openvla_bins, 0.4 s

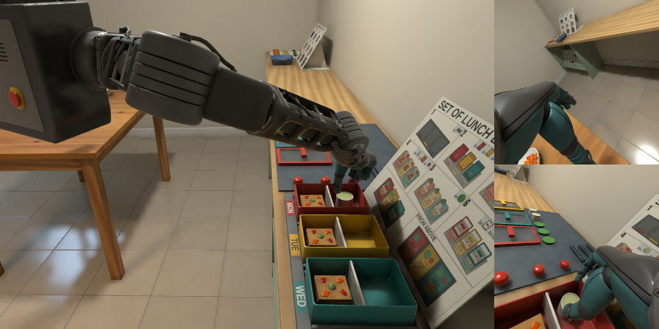R 239 44 847, -6 75 66, 76 -39 51, 28, tips 15 17 125, 15 76 126, 6 44 68, -10 41 60. L -625 -346 1316, 3 90 44, -49 40 -77, 96, tips 15 12 123, 21 -106 124, 4 -106 125, -13 -107 122. Base. Camera 495, -3 -90 -44

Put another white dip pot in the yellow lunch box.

136 89 178 125 131 136 75 128 128 128 128 128 128 128 127 131 128 128 131 128 128 128 128 128 128 255 128 128 128 128 128 128 128 128 128 128 128 128 128 128 128
